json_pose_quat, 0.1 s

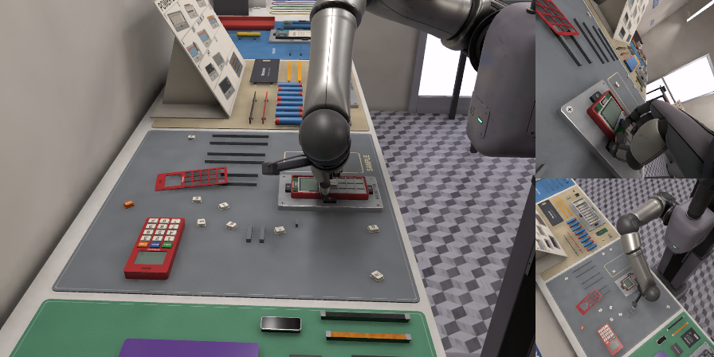R 362 22 24, -14 -15 -98, -3 -99 15, 3, tips 14 27 91, 15 50 92, 6 36 57, -8 35 51. Base. Camera 417 764 473, 5 -86 -50, -100 -6 -1
{"arm": {"position": [0.362, 0.022, 0.024], "rotation": [0.076, 0.995, -0.022, -0.068], "gripper": 0.003, "thumb": [0.014, 0.027, 0.091], "index": [0.015, 0.050, 0.092], "middle": [0.006, 0.036, 0.057], "ring": [-0.008, 0.035, 0.051]}, "base": [0.000, 0.000, 0.000]}

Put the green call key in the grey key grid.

{"arm": {"gripper": 0.000, "thumb": [0.014, 0.028, 0.090], "index": [0.015, 0.048, 0.091], "middle": [0.006, 0.036, 0.058]}}
